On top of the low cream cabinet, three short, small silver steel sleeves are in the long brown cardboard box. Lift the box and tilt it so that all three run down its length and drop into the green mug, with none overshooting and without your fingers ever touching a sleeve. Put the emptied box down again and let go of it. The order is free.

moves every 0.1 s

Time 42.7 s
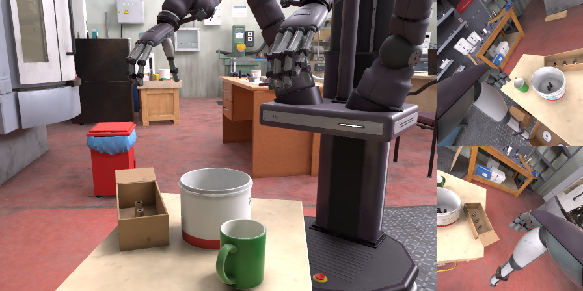C514 R459516510500600500437500423114t515476637i521609641m504609641r487610636l472611618e519420603 L537512444500600500564500577114t515524637i521391641m504391640r487390636l472389618e628418507

R501499501 L501499501
Rt500499500i500502499
Rt500493496i500509495m500505497r500502499l500501500
Rt500484490i500517489m500512492r500510495l499506497
Rt500481487i500520486m500520487r500513491l499511493
Rt500485488i500515488m500514489r500515489l498514489
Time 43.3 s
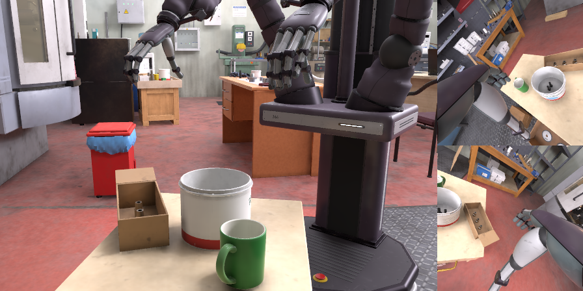C514 R459516510500600500437500423114t515458626i521629628m504626630r487621629l471619613e519420603 L537512444500600500564500577114t515524637i521391641m504391640r487390636l472389618e628418507

Rt500491492m500511491r500515488l498515487
Rm500506495l499510492
Rl499507494
Rt500500499i500499501m500499501r500499501l500501499
R500501495t500504504i500495505m500495505r500495504l501496504 L505499499
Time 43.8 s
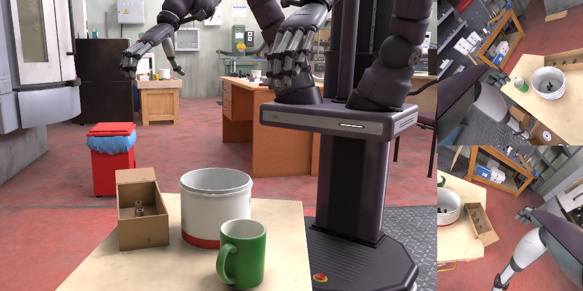C514 R459516510500600500437500423114t515452621i521633624m504632624r487632620l469632602e519420603 L537512444500600500564500577114t515524637i521391641m504391640r487390636l472389618e628418507

R499503488499501500500i500495504r500495504 L511499498
R497510477497504500500t500504504i500495504m500495504r500495504 L522500496
R495517465494509499500i500495504m500495504r500496504l501496503 L532500494
R494524458492513499500i500496504r500496503 L542499492
R494530456491515499500t500502502r500498502l500498502e478519464 L547499491
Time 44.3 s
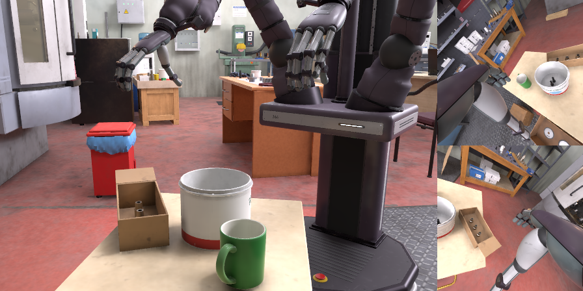C514 R457522498501600495429497429114t515457626i521625631m504624631r487625626l470625608e515423595 L547512442500600500564500577114t515524637i521391641m504391641r487390636l472389618e634417508

R495535456489515499500t500504503e470526468 L551499491
R495541456488516499500t500502501i500498501m500499500e462533471 L553499491
R495545456487517500500i500499500 L556499490
R495548456487517501500t500501501 L558500490
R495550458487518502500t500501501i500501499 L558500489
